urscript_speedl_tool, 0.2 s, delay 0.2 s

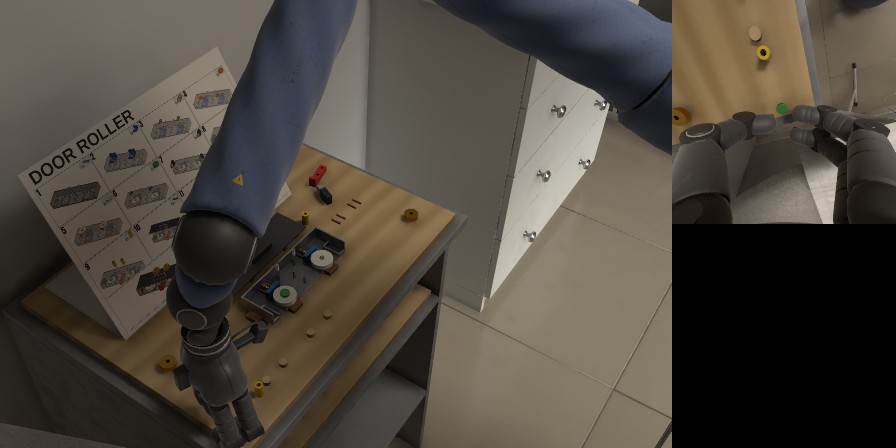R -159 981 625, 0 100 -1, 58 -1 -82, 17, tips 0 -20 159, 15 19 160, -15 19 160. Base. Camera 1023, 0 69 72, 100 0 0

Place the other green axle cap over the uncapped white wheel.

speedl(in_tool([-0.001, -0.007, 0.053, 0.00, 0.00, 0.00]), a=5)
rq_move(227)
set_thumb([0.000, 0.000, 0.000])
set_index([0.000, 0.000, 0.000])
set_middle([0.000, 0.000, 0.000])
set_base([0.000, 0.000, 0.00])
